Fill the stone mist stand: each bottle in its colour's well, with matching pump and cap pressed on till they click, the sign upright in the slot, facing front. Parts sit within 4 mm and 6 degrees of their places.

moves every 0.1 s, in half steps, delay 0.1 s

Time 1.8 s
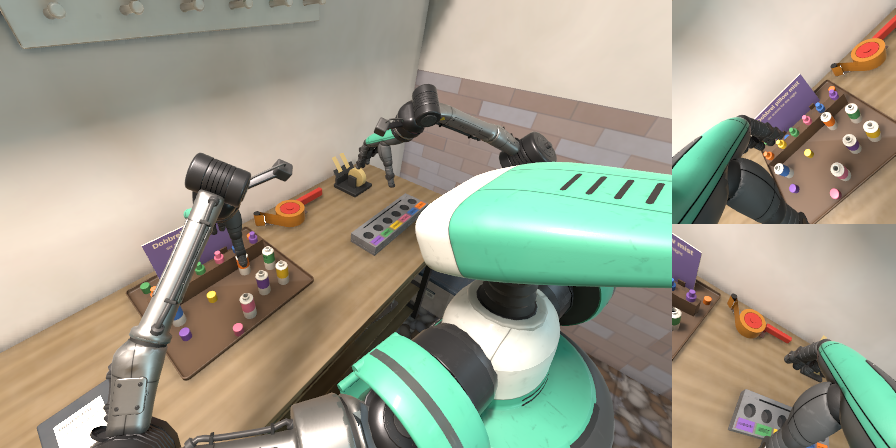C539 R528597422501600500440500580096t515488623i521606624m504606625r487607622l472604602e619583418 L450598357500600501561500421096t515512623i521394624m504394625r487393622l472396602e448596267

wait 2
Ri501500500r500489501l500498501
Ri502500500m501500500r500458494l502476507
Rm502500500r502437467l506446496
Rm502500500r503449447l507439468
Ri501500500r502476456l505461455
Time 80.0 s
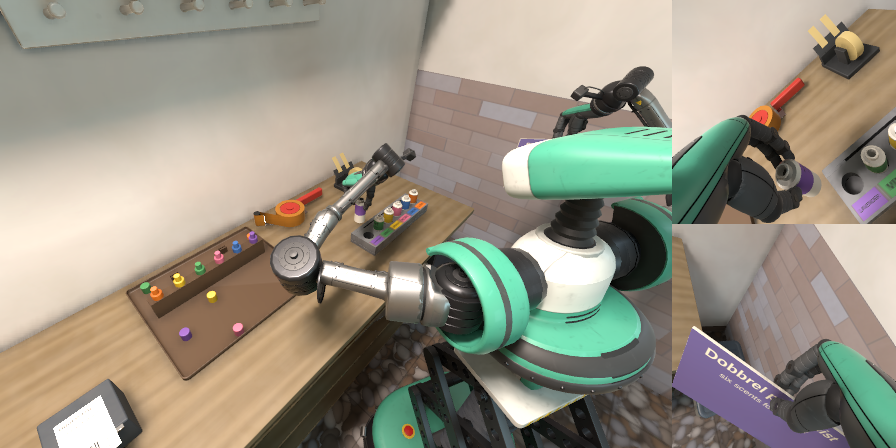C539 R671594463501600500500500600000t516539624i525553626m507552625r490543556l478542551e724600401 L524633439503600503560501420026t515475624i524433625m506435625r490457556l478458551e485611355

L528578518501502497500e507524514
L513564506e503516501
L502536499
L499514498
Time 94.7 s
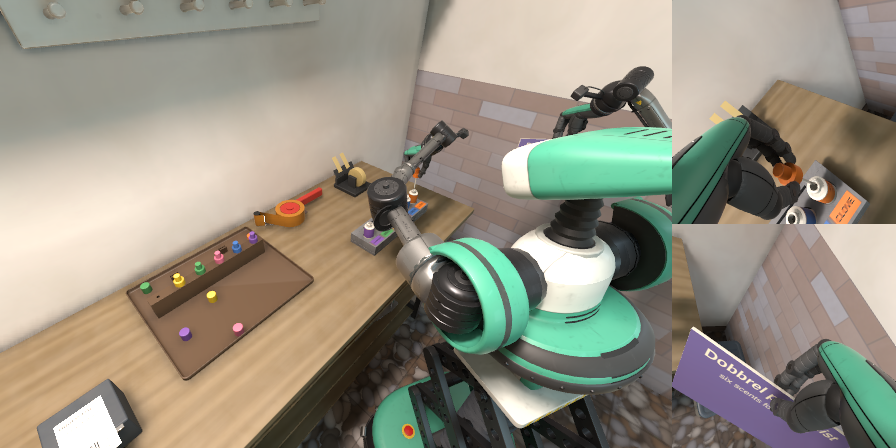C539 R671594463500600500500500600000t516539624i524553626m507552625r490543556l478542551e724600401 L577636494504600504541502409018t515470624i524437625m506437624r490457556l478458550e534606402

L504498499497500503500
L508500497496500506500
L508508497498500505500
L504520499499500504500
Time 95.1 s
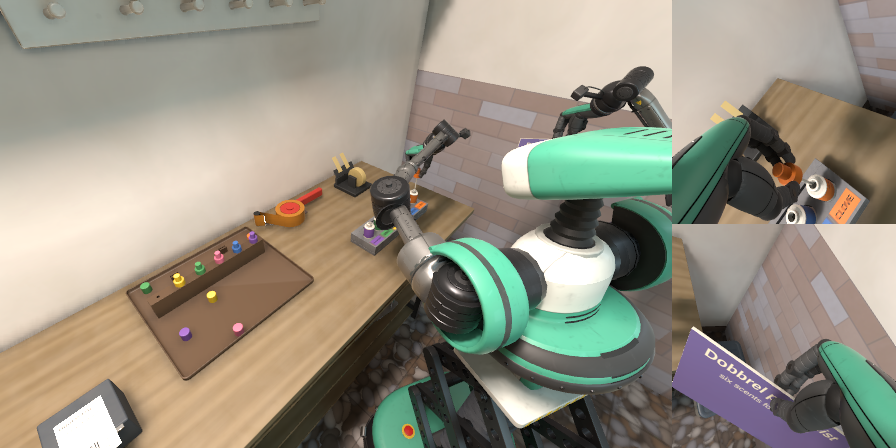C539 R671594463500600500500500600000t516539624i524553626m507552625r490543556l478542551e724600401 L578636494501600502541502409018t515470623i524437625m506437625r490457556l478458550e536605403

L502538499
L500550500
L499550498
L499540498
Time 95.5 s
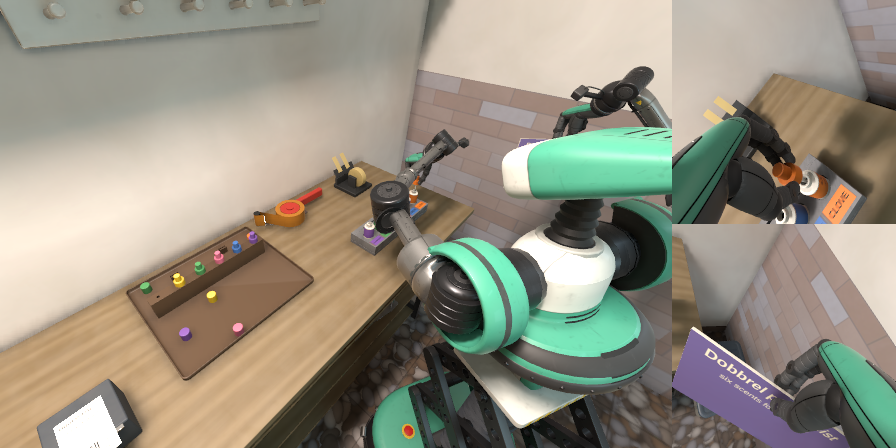C539 R671594463500600500500500600000t516539624i524553626m507552625r490543556l478542551e724600401 L578646494500600502541502409018t515470624i524437625m506437625r490457556l478458550e535610403

L499522498
hold
L500500500t501479493
hold
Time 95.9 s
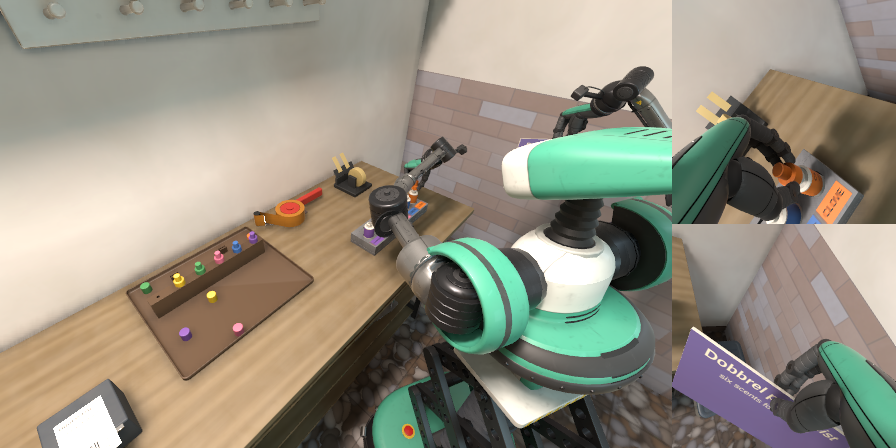C539 R671594463500600500500500600000t516539624i524553626m507552625r490543556l478542551e724600401 L578649494500600502541502409018t515470624i524437625m506437625r490457556l478458550e535612402

hold
L502504499
L502510499
L502516499
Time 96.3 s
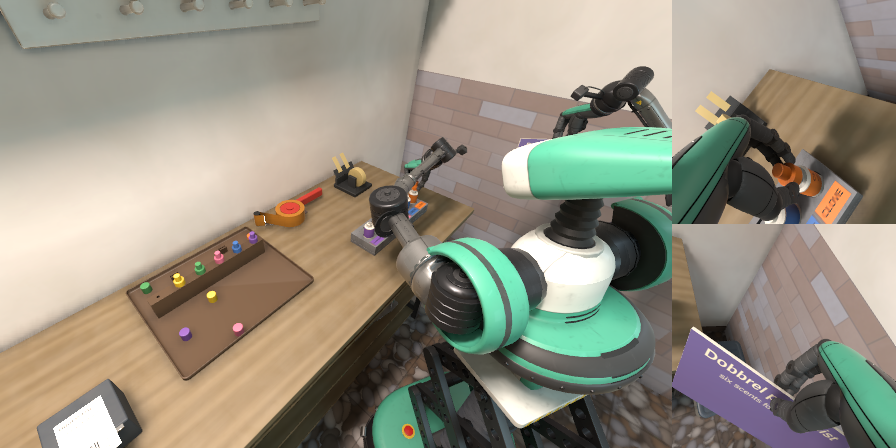C539 R671594463500600500500500600000t516539624i524553626m507552625r490543556l478542551e724600401 L579650494500600502541502409018t514470624i524437625m506436625r490457556l478458550e535612402

L500518500
L500518500
L499524498
L499524498497500499500
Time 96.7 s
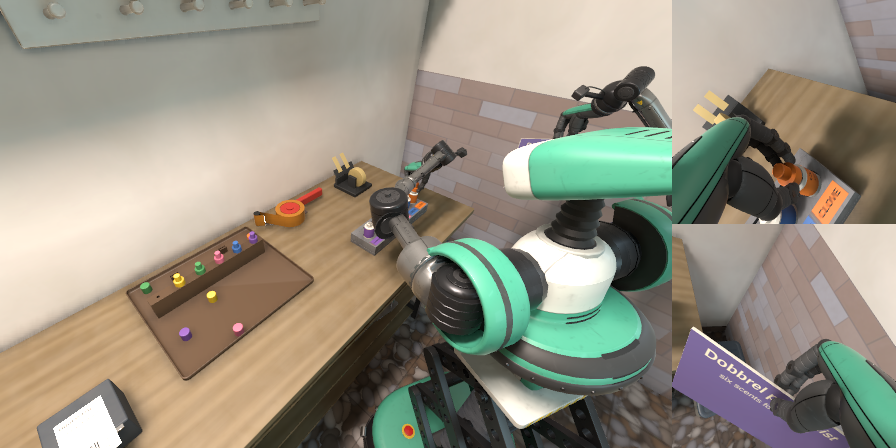C539 R671594463500600500500500600000t516539624i524553626m507552625r490543556l478542551e724600401 L579652494500600503541503409019t514470624i524437625m505436624r490457556l478458550e535613402

L498520501
hold
hold
L497500499
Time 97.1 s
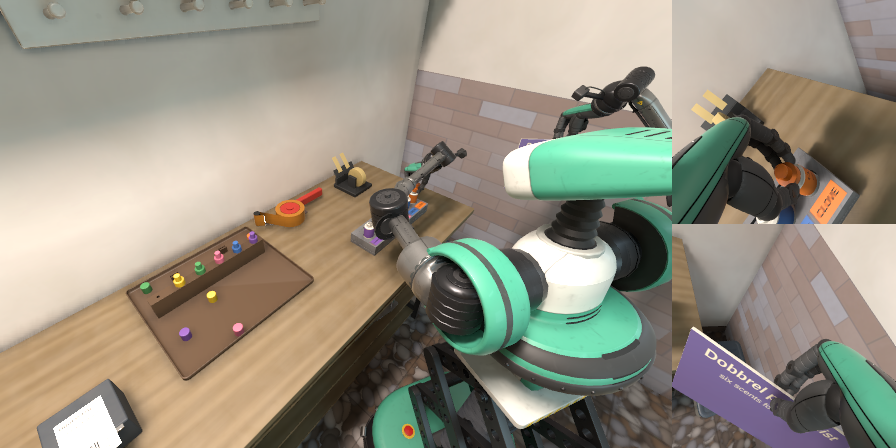C539 R671594463500600500500500600000t516539624i524553626m507552625r490543556l478542551e724600401 L579652494500600503540503409018t514471624i523438625m505437623r490457556l478458550e535614402

L498484501e501486502
L498484501e501484502
hold
L499494498
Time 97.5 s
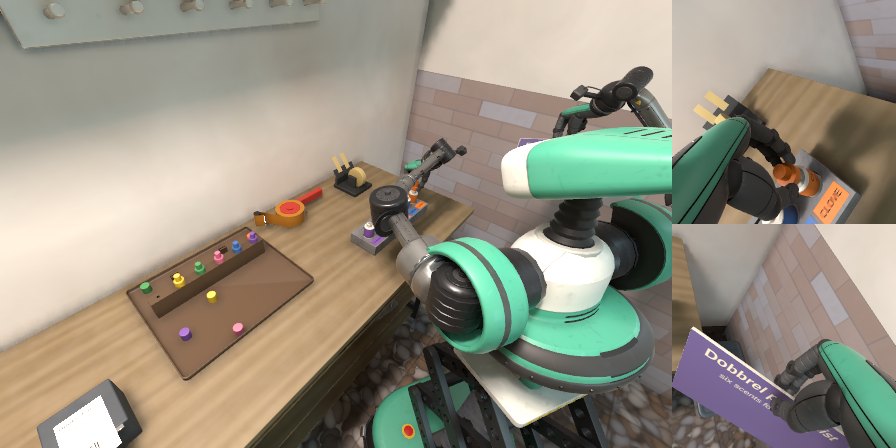C539 R671594463500600500500500600000t516539624i524553626m507552625r490543556l478542551e724600401 L579650494500600502541502409019t513470624i524437625m505436625r490457556l478458550e535612402

Lt505478493
hold
L498500501498500494500
L498502501497500491500
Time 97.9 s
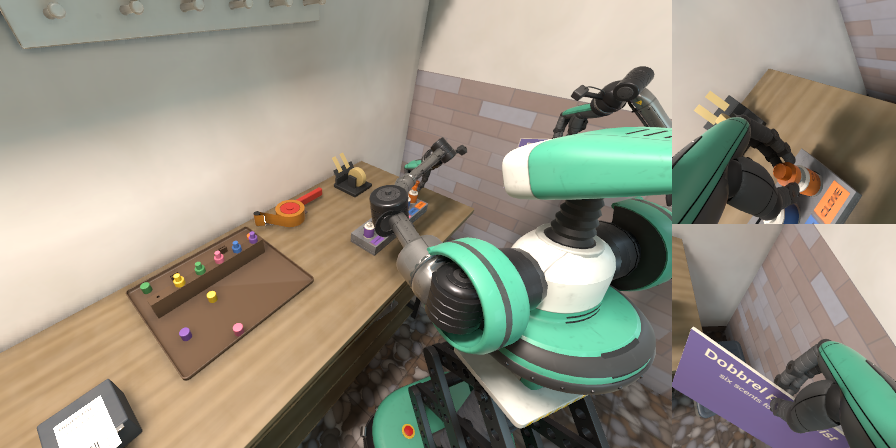C539 R671594463500600500500500600000t516539624i524553626m507552625r490543556l478542551e724600401 L579650494502600501540500409019t514470624i524437625m505436625r490457556l478458550e535612402

L496502501495500487500
L496500501495500485500
L496500499493500486500
L496502499493500487500
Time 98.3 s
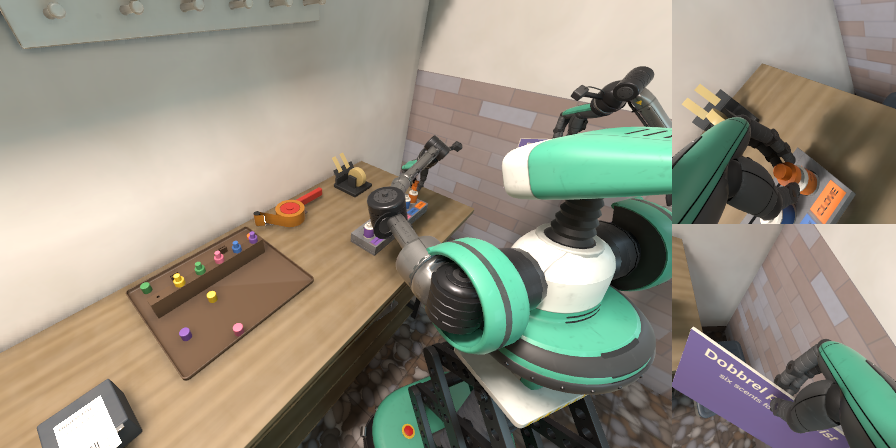C539 R671594463500600500500500600000t516539624i524553626m507552625r490543556l478542551e724600401 L578650494512599497540492409019t514470624i524437625m505436625r490457556l478458550e534613402

L496506501496500489500
L498510501497500492500
L500512500
L502514499
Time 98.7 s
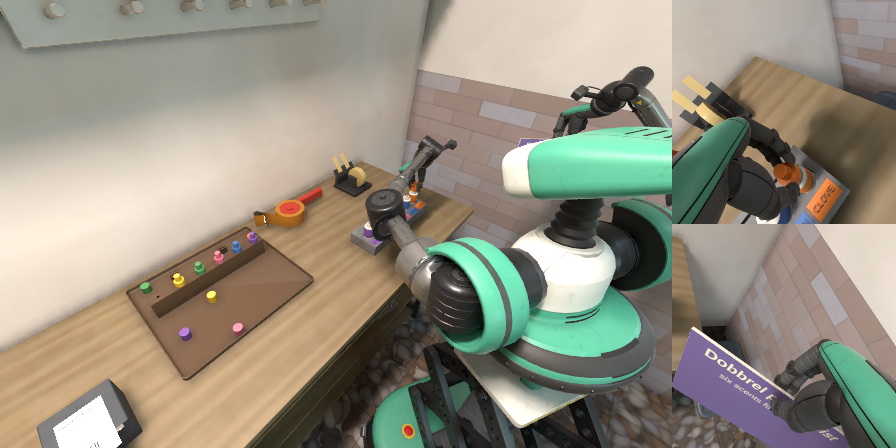C539 R671594463500600500500500600000t516539624i524553626m507552625r490543556l478542551e724600401 L578651494517598495540488409019t515470624i524437625m505437624r490457556l478458550e534614402

L501514497
L499514498
hold
hold
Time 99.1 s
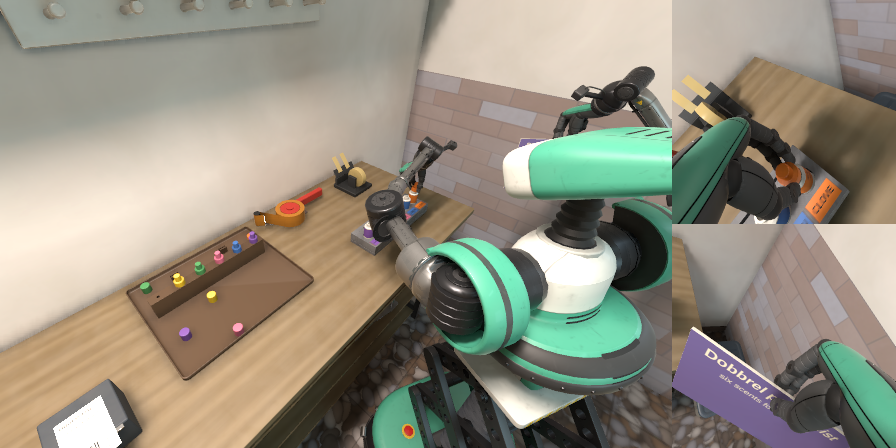C539 R671594463500600500500500600000t516539624i524553626m507552625r490543556l478542551e724600401 L578652494517598496540489409019t516471624i524437625m505438623r490457556l478458550e533615402

L499498498t501477492m501506498
L500486500
L500488500
Lm500509497
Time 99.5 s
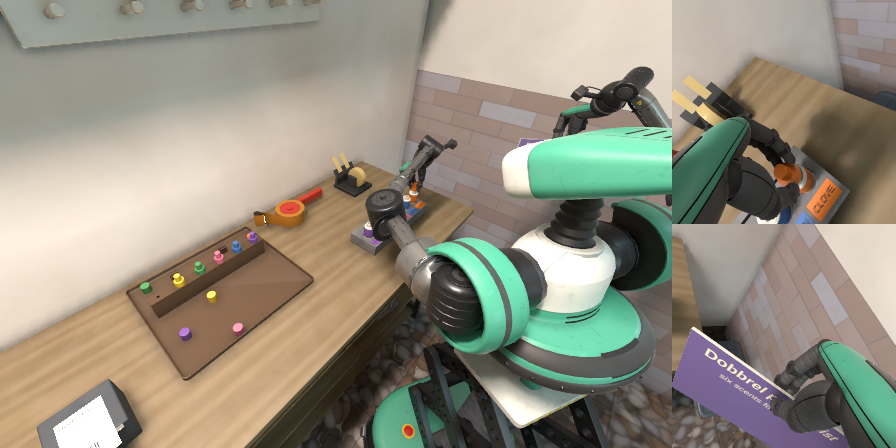C539 R671594463500600500500500600000t516539624i524553626m507552625r490543556l478542551e724600401 L578650494517598495540488409019t513470624i524437625m506436624r490457556l478458550e534614402

hold
Lt505478493
hold
L498504501
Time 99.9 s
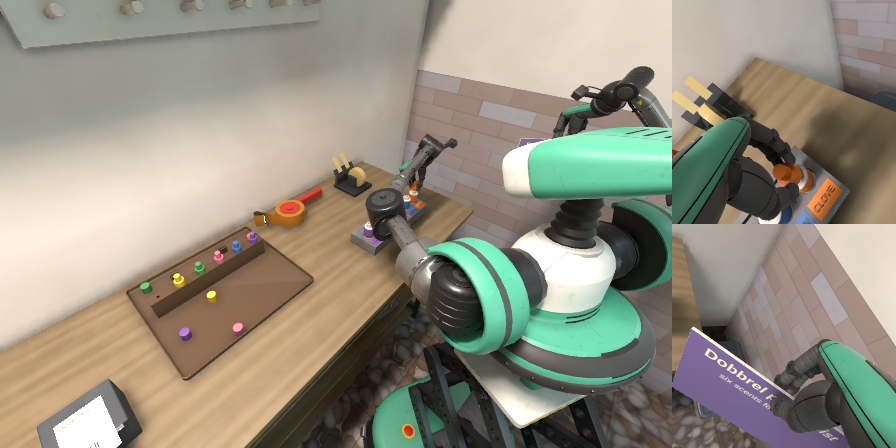C539 R671594463500600500500500600000t516539624i524553626m507552625r490543556l478542551e724600401 L578650494517598495540488409019t514470624i524437625m506436625r490457556l478458550e534614402

L498510501
L498516501
L498518501
L499516498
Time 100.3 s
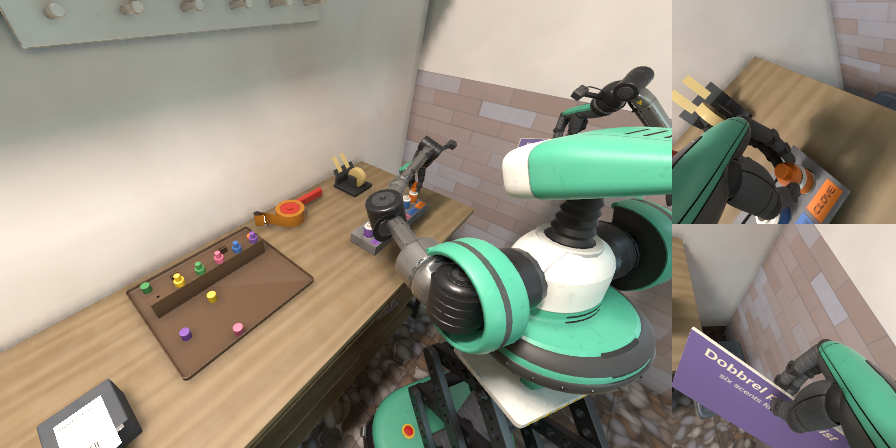C539 R671594463500600500500500600000t516539624i524553626m507552625r490543556l478542551e724600401 L578652494517598495539489409019t516471624i524437625m506437624r490457556l478458550e534615402

hold
Lt502477492m499507498
hold
Rt503518493 L497510499
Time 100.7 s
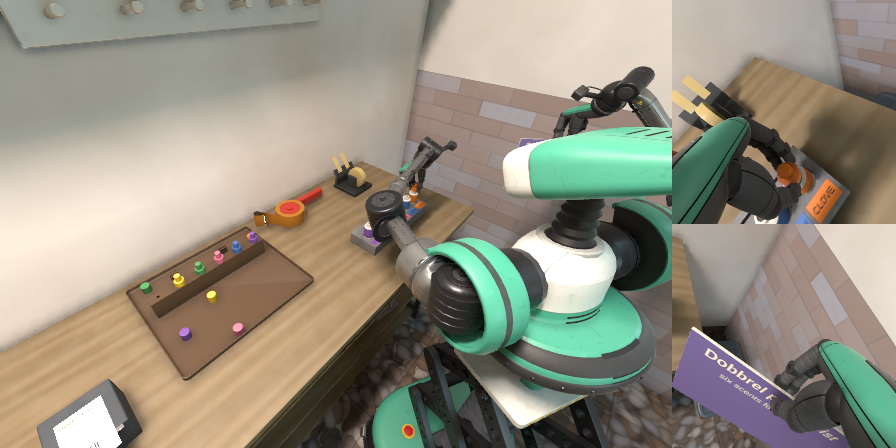C539 R671594463500600500500500600000t516539624i524553626m507552625r490543556l478542551e724600401 L578652494517598496539489409019t516471624i524437625m505437624r490457556l478458550e534615402

L497498499
L497486499
L500488500
L500492500
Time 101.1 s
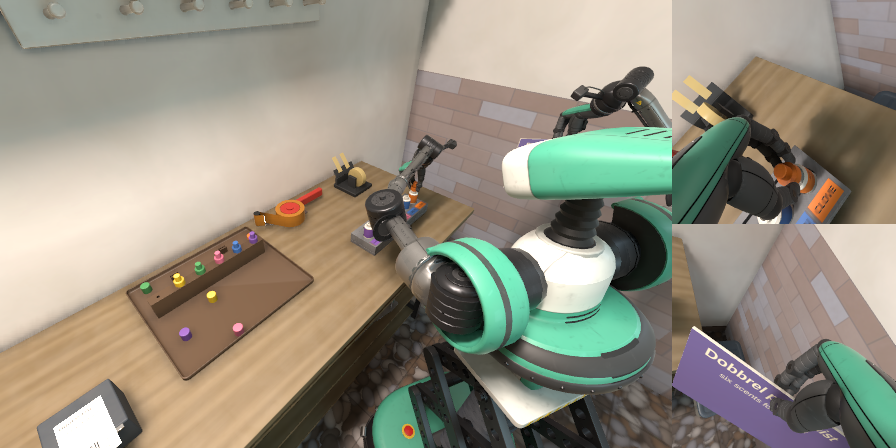C539 R671594463500600500500500600000t516539624i524553626m507552625r490543556l478542551e724600401 L578650494517598495540488409019t515470624i524437625m505436625r490457556l478458550e534614402

hold
hold
L502504499
L502510499
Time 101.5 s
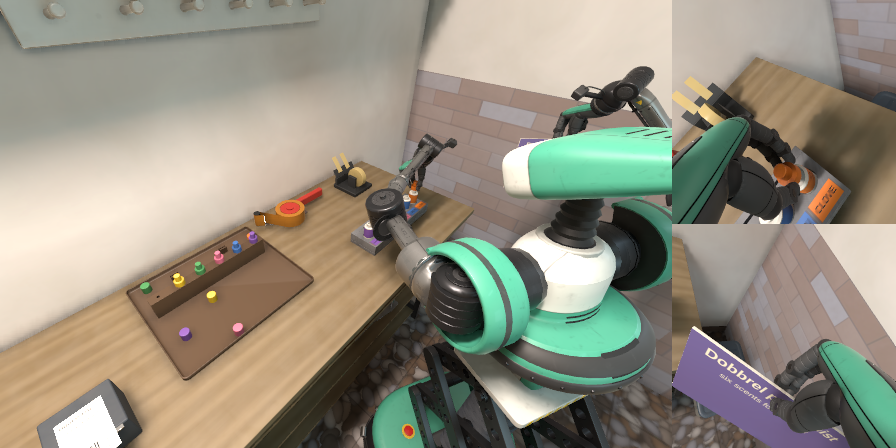C539 R671594463500600500500500600000t516539624i524553626m507552625r490543556l478542551e724600401 L578651494517598495540488409019t515470624i524437625m505436625r490457556l478458550e534614402

L501516497
L499516498
L499514498
hold
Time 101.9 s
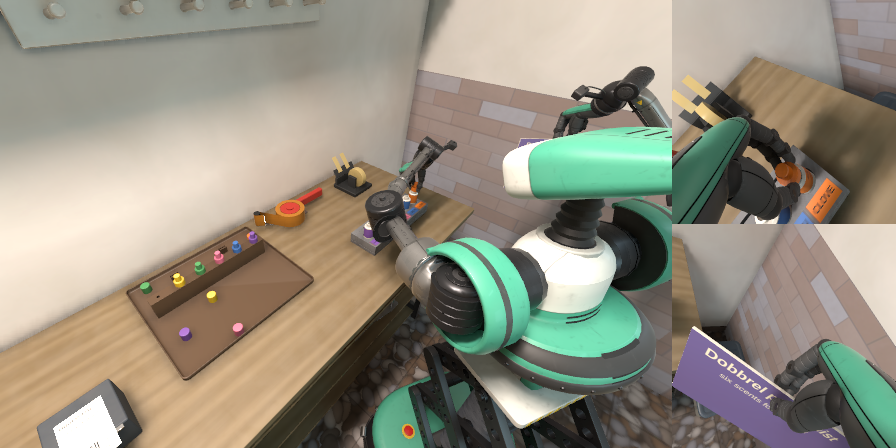C539 R671594463500600500500500600000t516539624i524553626m507552625r490543556l478542551e724600401 L578652494517598496540489409019t515471624i524437625m505437624r490457556l478458550e534615402

hold
L499496498
L499484498e498486501
L500486500
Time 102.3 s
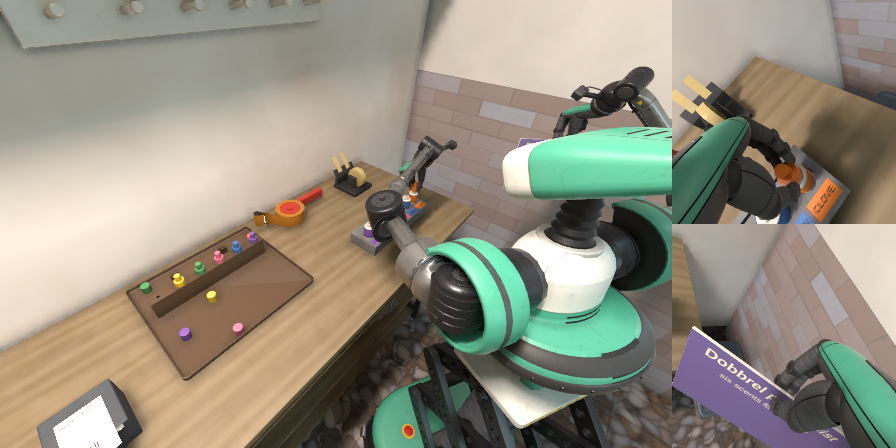C539 R671594463500600500500500600000t516539624i524553626m507552625r490543556l478542551e724600401 L578651494517598495540488409019t515470624i524437625m505436625r490457556l478458550e534614402

hold
hold
hold
L498502501
L496506501
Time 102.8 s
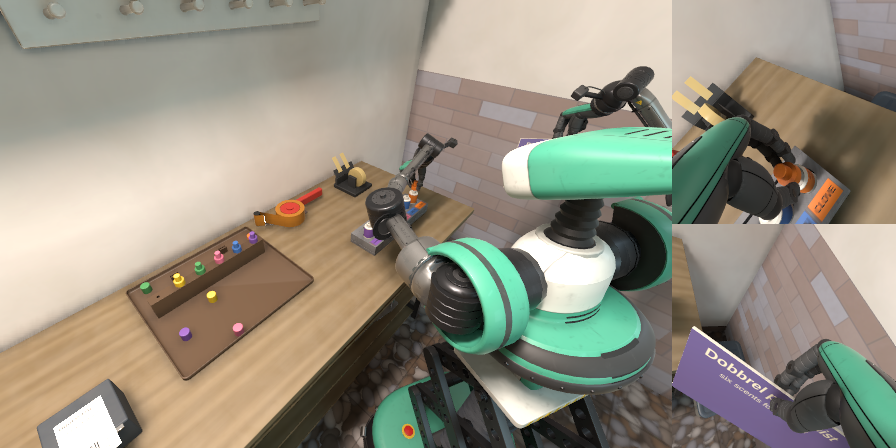C539 R671594463500600500500500600000t516539624i524553626m507552625r490543556l478542551e724600401 L578650494517598495540488409019t515470624i524437625m505436625r490457556l478458550e534613402

L497510499
L499510498
L499508498
L500508500
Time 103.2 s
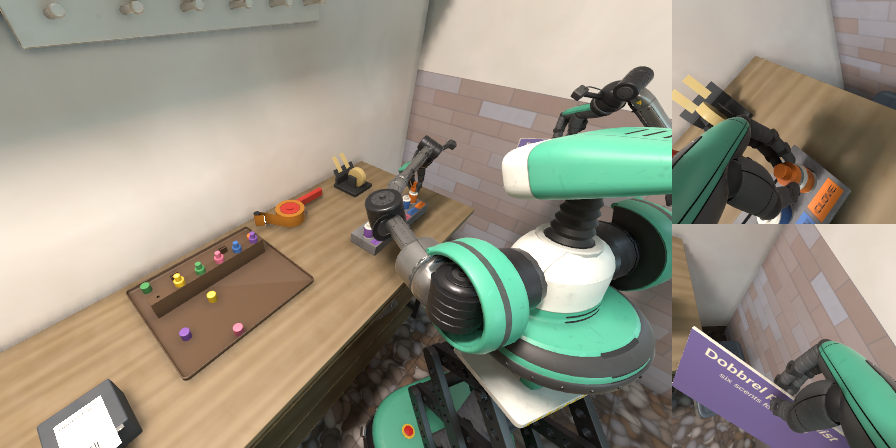C539 R671594463500600500500500600000t516539624i524553626m507552625r490543556l478542551e724600401 L578652494517598495540488409019t515470624i524437625m505436625r490457556l478458550e533614402

L500506500
hold
hold
L499502498
Lt501483495i499509497m501506498
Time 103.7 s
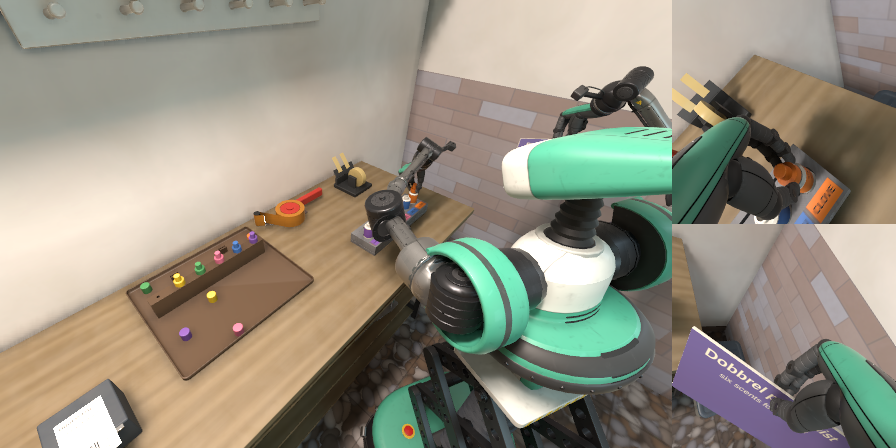C539 R671594463500600500500500600000t516539624i524553626m507552625r490543556l478542551e724600401 L578653494517598495540488409019t515470624i524437625m505436625r490457556l478458550e533615402

L500502500t500494498i500503499m500502499
Lt500501500i500499500m500499500
Rt501518493 Lt500501500i499499500
Lt500502500i499498500m500498500
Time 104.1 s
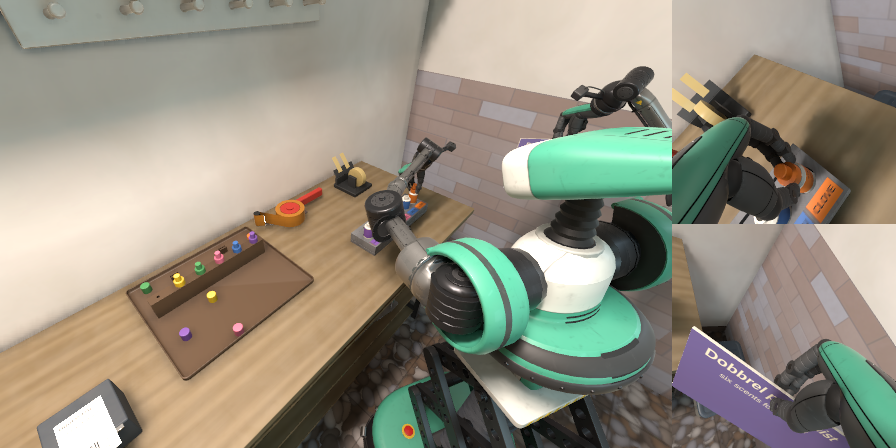C539 R671594463500600500500500600000t516539624i524553626m507552625r490543556l478542551e724600401 L578653494517598495540488409021t514472624i524436625m505436625r490457556l478458550e533615402

Lt500502500i500498500m500497500
Lt501505500i500494500m500493501r500501501l500501501
Lt501505500i500494500m500492501r500503503l501503503
Lm501491501r500502506l500501504
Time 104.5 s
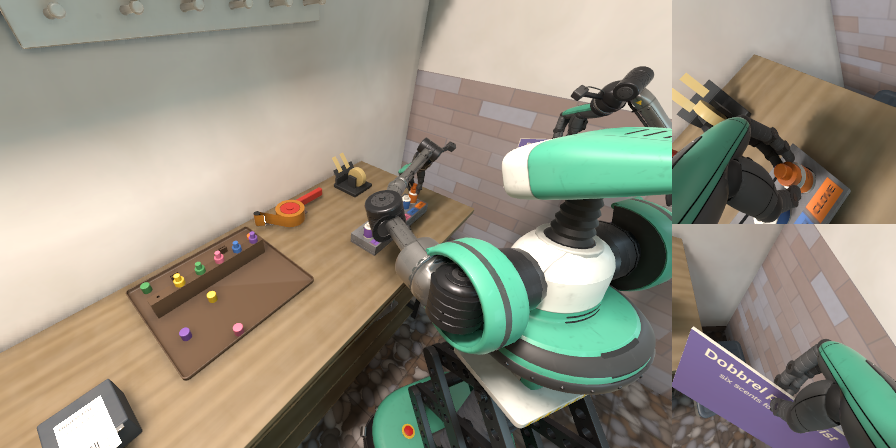C539 R671594463500600500500500600000t516539624i524553626m507552625r490543556l478542551e724600401 L578653494517598495540488409029t515476624i524431625m505432624r490458557l478459551e533615402

Lm501492501l501502504
Lm501499500r500500503l500501505
L499498498504500505500m500503500r500500502
L499496498508500510500r500500502l500499503
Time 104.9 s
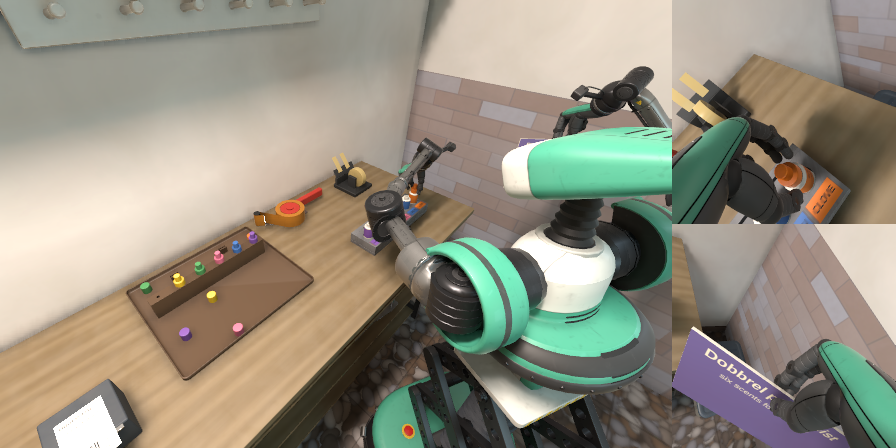C539 R671594463500600500500500600000t516539624i524553626m507552625r490543556l478542551e724600401 L578653494517598495540488409037t515478624i524428625m506425625r490460562l478461557e533615402

L501496497508502512500r500500502l501500502
L501496496509502514500r500500502
L501496497509500514500r500500502
L501498497508500510500
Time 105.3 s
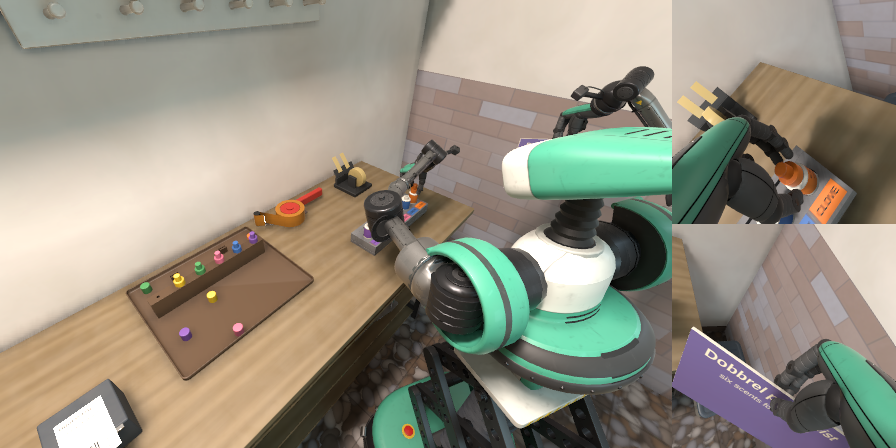C539 R671594463500600500500500600000t516539624i524553626m507552625r490543556l478542551e724600401 L577653494508600502540498408035t515478624i524428625m506428625r490460565l479461559e532614401

L501500497504500505500r500500501
hold
hold
Lt500498500i500503500m500503500
Lt500496500i500505500m500505500
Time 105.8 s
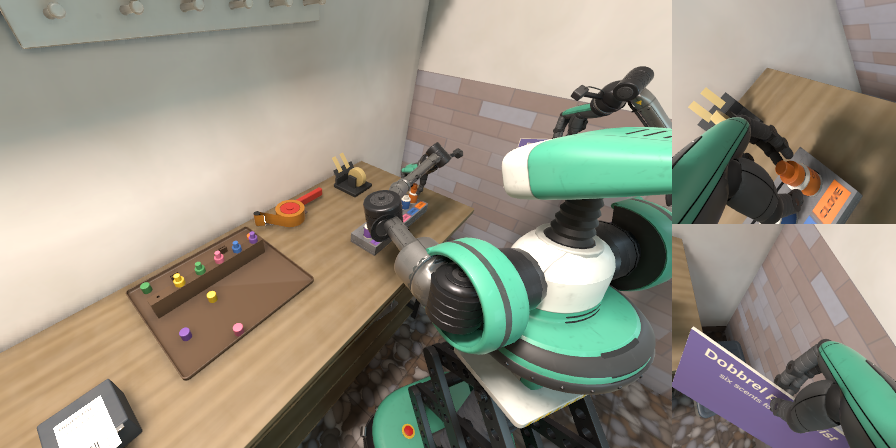C539 R671594463500600500500500600000t516539624i524553626m507552625r490543556l478542551e724600401 L577653494504600504540502408035t515478624i524428625m506428625r490460566l479461559e532615401

L500498500m500505500
Lt500496500i500505500m500505500
Lt500497500i500505500m500505500
Lt500497500i500505500m500505500
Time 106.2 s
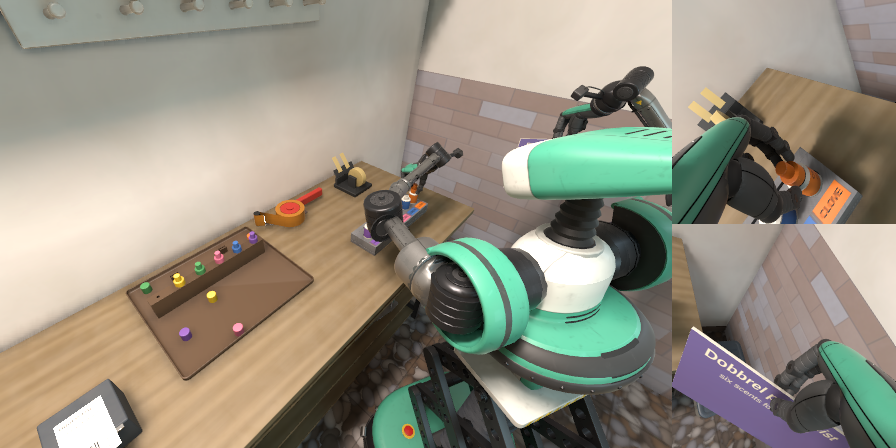C539 R671594463500600500500500600000t516539624i524553626m507552625r490543556l478542551e724600401 L577653494504600504540502408025t515474624i524434625m506434625r490460566l479461559e532614401

Lt500501500i500501500m500505500
Lm500505500
Lm500505500
Lt500493499i500504499m500501499
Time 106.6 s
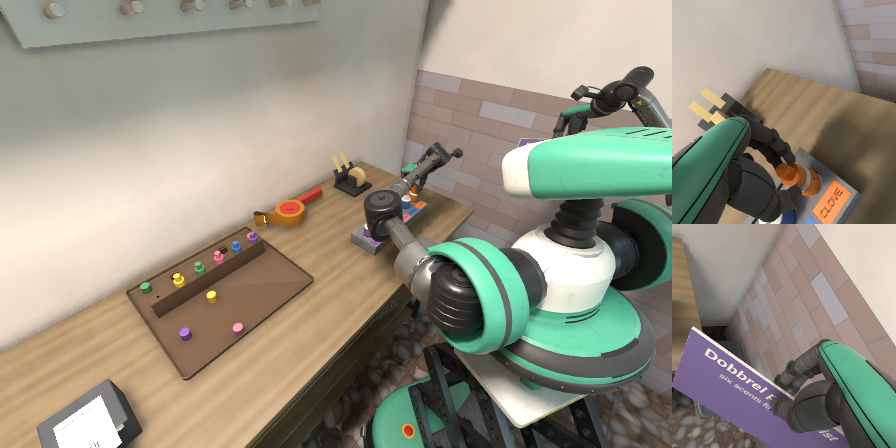C539 R671594463500600500500500600000t516539624i524553626m507552625r490543556l478542551e724600401 L577652494504600504540502408023t515475624i524436626m506440626r490460566l479461559e532614401

Lt501485497i499507498m500503498r500500497l500499498
Li499507498l501500497
Lt501489497r500500497l501500497
Lt501487497i499508498m500506497r500500497l501500497
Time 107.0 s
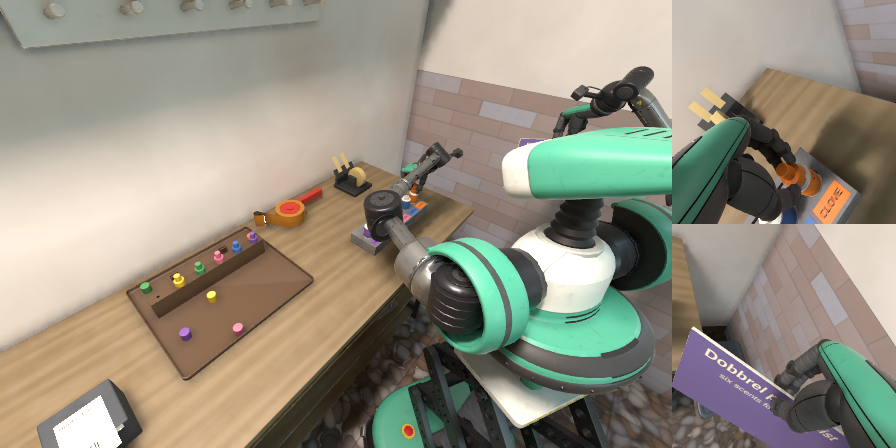C539 R671594463500600500500500600000t516539624i524553626m507552625r490543556l478542551e724600401 L577652494504600504540502408019t515472624i524437625m506440625r490460563l479461557e532614401

Lt501485496i499509498m500507497r500500497
Lr500500497l500500498
Lt501484496i498510497m499507497r500500497l500500498
Lt502484496l500500498
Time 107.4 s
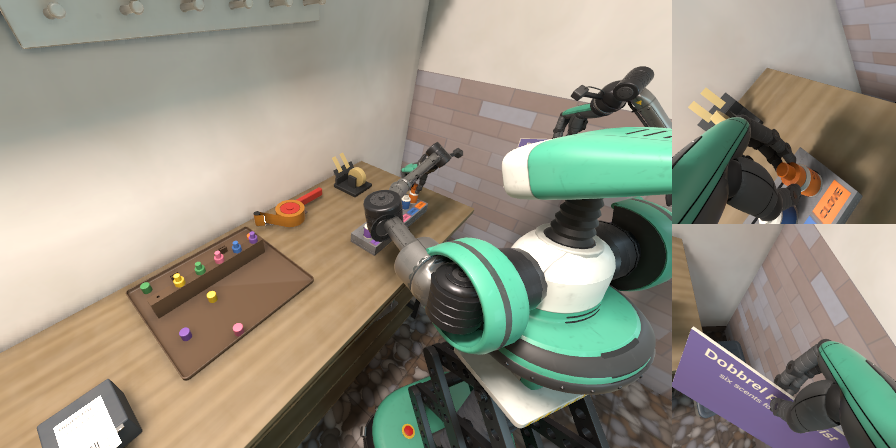C539 R671594463500600500500500600000t516539624i524553626m507552625r490543556l478542551e724600401 L577652494504600504540502408019t515472624i524437626m507440625r490460560l479461554e532614401

hold
Lr500499498l500499499
L500506500
L500510500
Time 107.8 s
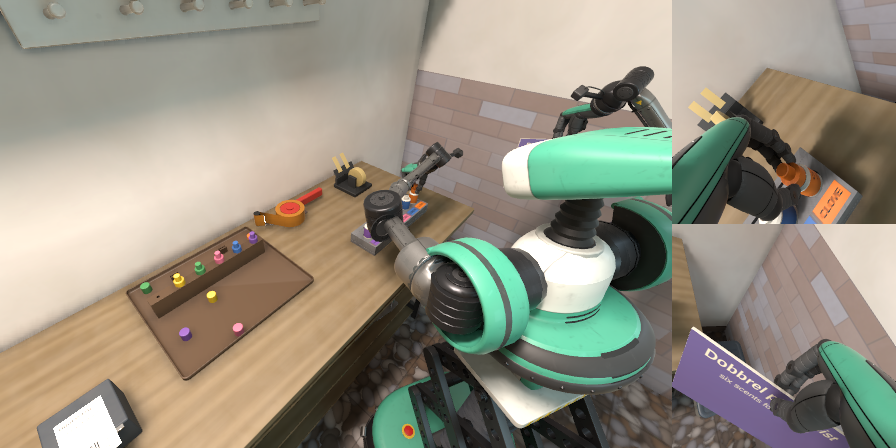C539 R671594463500600500500500600000t516539624i524553626m507552625r490543556l478542551e724600401 L577653494504600504540502408018t515472624i524437626m506440625r491459557l479460552e532615401

L501514497t502483495m500507497r499499499l500499499
L501518497t502481494i498511496m500508497
L500518500t503478493i498512496m500509496r499498499l500499499
Lt503477493i498513496l500499499
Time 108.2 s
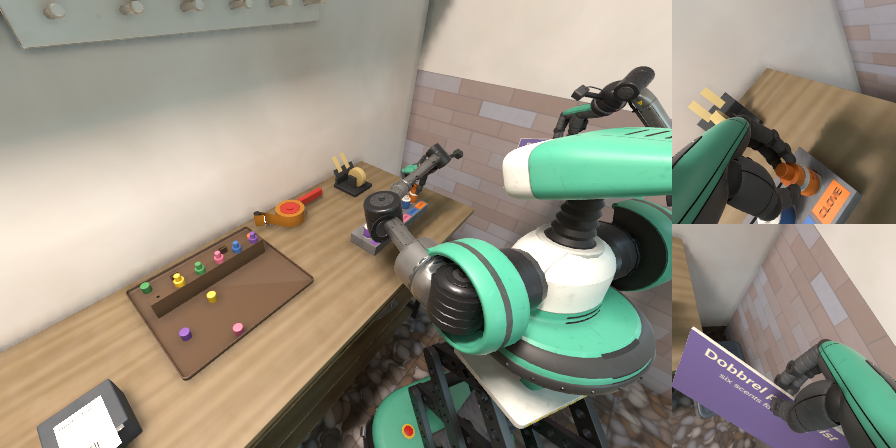C539 R671594463500600500500500600000t516539624i524553626m507552625r490543556l478542551e724600401 L577653494504600505540503408018t515472624i524438625m506440625r490459556l478459551e532615401

hold
hold
L500508500t501489497i499507498m500505498
L500500500t500501500i499500500m500501500
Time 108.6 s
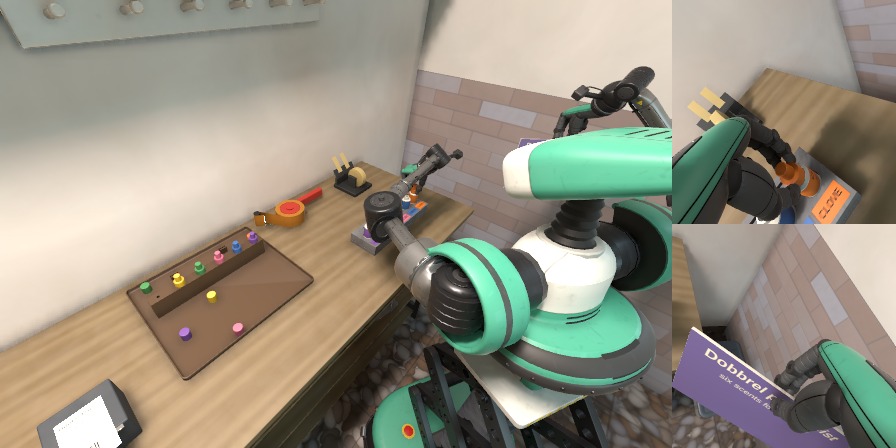C539 R671594463500600500500500600000t516539624i524553626m507552625r490543556l478542551e724600401 L577653494504600505540503408018t515472624i524437626m506440625r490457556l478458551e532615401

Li500499500m500499500
L502502499t500501500i500498500m500498500
Lt500501500i500498500m500498500
Lt500502500i500498500m500498500
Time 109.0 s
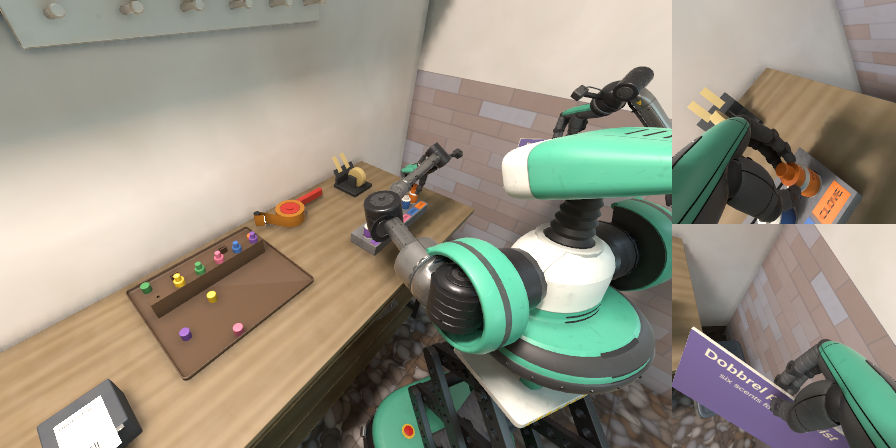C539 R671594463500600500500500600000t516539624i524553626m507552625r490543556l478542551e724600401 L577653494504600504540502408022t515474624i524435626m506439625r490457556l478458551e532615401

Lm500498500
hold
L497484499t500504500i500495500m500492500r500501502l501502502
L497458499t500508500i500491500m500488500r500502506l501503504
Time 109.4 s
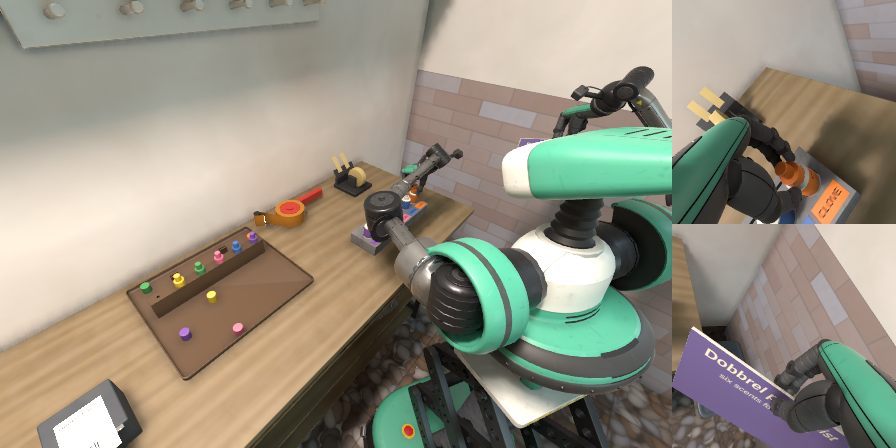C539 R671594463500600500500500600000t516539624i524553626m507552625r490543556l478542551e724600401 L577653494504600504540502408026t515476624i524434626m506436625r490457556l478458551e532615401

L477440489t500506500r500501505l500501504e480468497
L446440473501498502500r500501503l500501503
L417454457498494501500r500500502
L404468451498490501500r500500502l501500502
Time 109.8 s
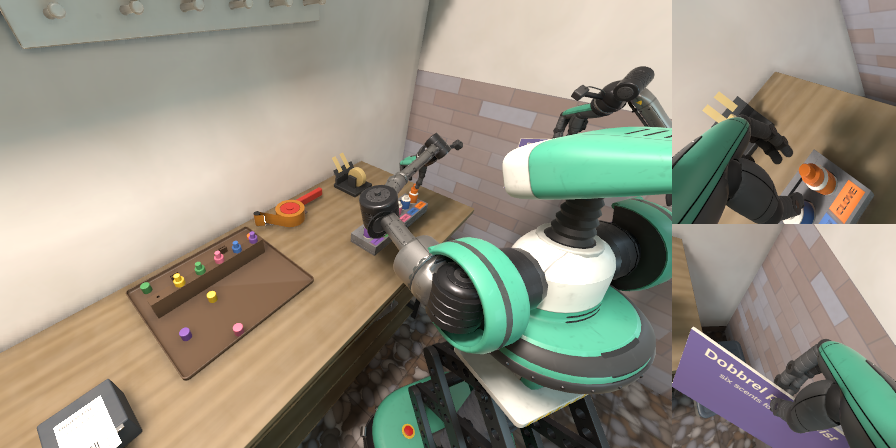C539 R672594463500600500500500600000t516539624i524553626m507552625r490543556l478542551e724600401 L570642490503600505541503409042t514482624i524425626m506425625r490459561l478461555e523610398

L399480449498488501500r500500502l501500502
L399486449498488501500r500500502e425500450
L399490449496488501500r500500502l500500502e430496446
L396492448496488501500r500500502e432496439
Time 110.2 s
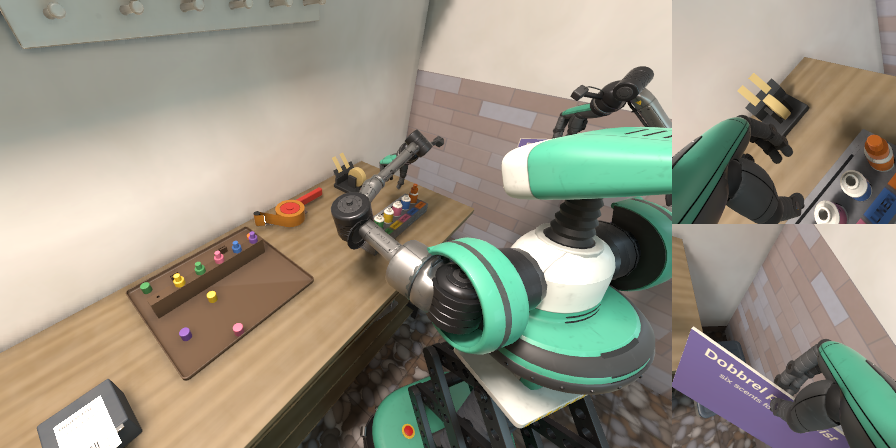C539 R671594463500600500500500600000t516539624i524553626m507552625r490543556l478542551e724600401 L549637480503600504548503412043t514482624i524425626m506425625r490459564l479461557e506610387

L396492448498490501500l500500502
L398494447498490501500
L399496449498488501500r500501501
L399496449496488501500
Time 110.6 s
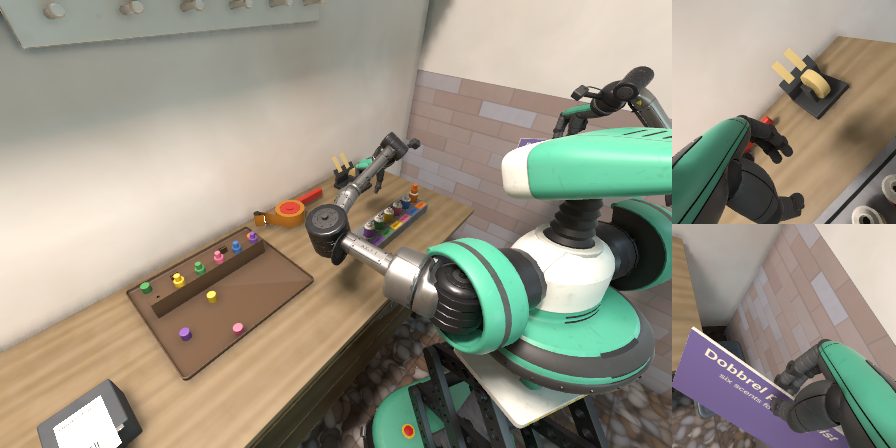C539 R671594463500600500500500600000t516539624i524553626m507552625r490543556l478542551e724600401 L527636468502600504555502417043t514482624i524425626m506425625r490459565l478461559e494611373

L399498449496488501500e461498433
L401498448498488501500e465494432
L401498448498488501500e469494430
L399500449498490501500e473498431
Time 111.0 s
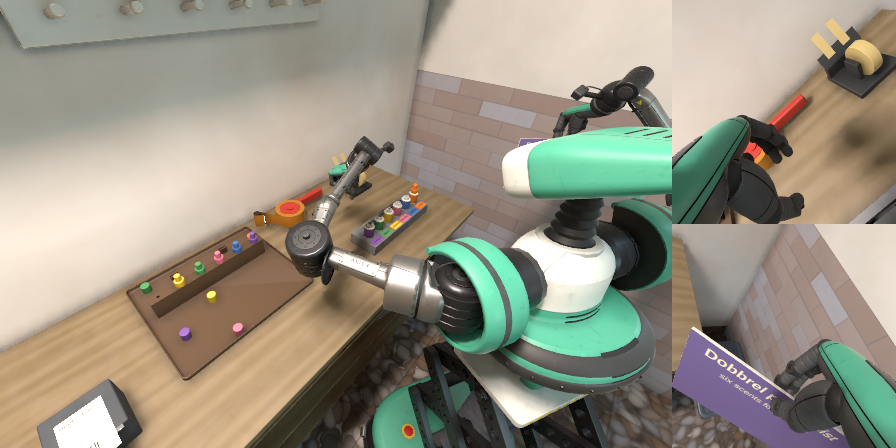C539 R671594463500600500500500600000t516539624i524553626m507552625r490543556l478542551e724600401 L505636458502600503562501422043t514482624i524425626m506425625r490460566l478461560e486610359

L399500449498490501500e478498433
L399500449498488501500e483498434
L399502449498488501500e487496439
L399502449498490501500
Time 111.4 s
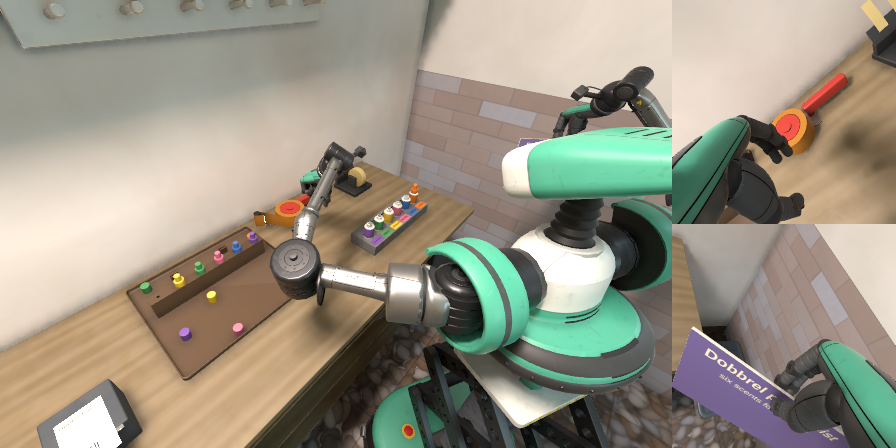C539 R671594463500600500500500600000t516539624i524553626m507552625r490543556l478542551e724600401 L481636445501600502569500428043t514482624i524425626m506425625r490460566l478461560e482609345

L401504448498490501500
L402504450498488501500
L399506449499488503500
L399508449501488502500
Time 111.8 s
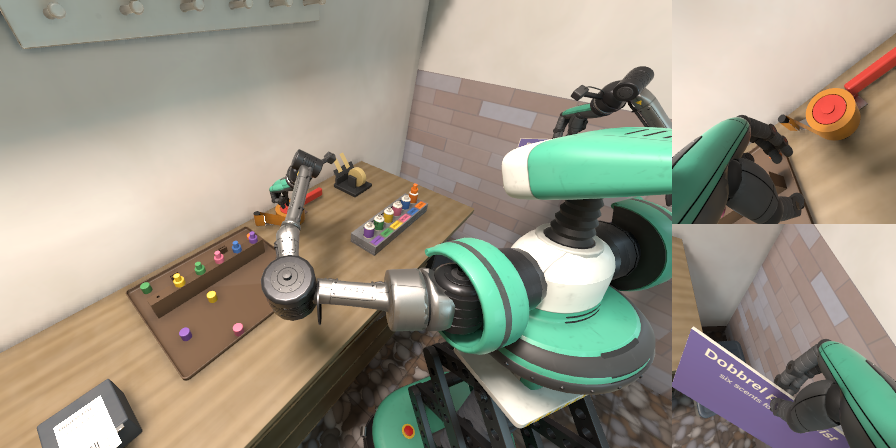C539 R671594463500600500500500600000t516539624i524553626m507552625r490543556l478542551e724600401 L462637436501600501574500433043t514482624i524425626m506425625r490460566l478461560e481609334

L399510449500488500500
L401512448498488501500
L402518450499490503500
L404528451499492503500
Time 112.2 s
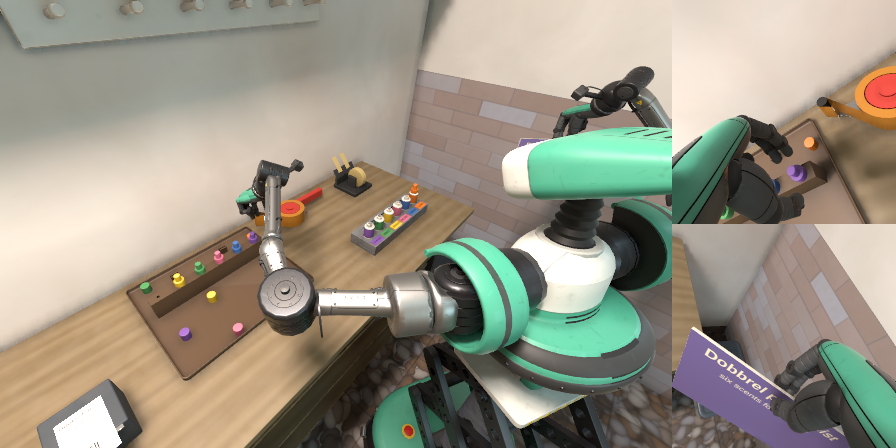C539 R671594463500600500500500600000t516539624i524553626m507552625r490543556l478542551e724600401 L441639425501600500580500439043t514482624i524425626m506425625r490460566l478461560e481609328

L422538460
L450546473
L474540486
L490520495
